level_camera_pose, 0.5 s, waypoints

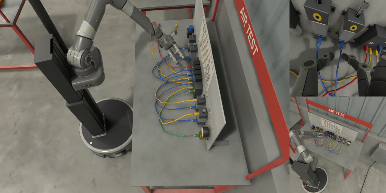R 154 1267 1106, 67 73 -12, 6 -22 -97, 20, tips 0 -22 176, 30 125 156, 0 21 178, -30 123 158. Base. Camera 1368, -7 87 49, 100 8 0
R538817526567573488506478403020t500500500i500500500m500500500r500500500 B500500500

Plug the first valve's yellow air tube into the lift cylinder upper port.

R503815551562574524548488413021t500499500i500499501r500502499
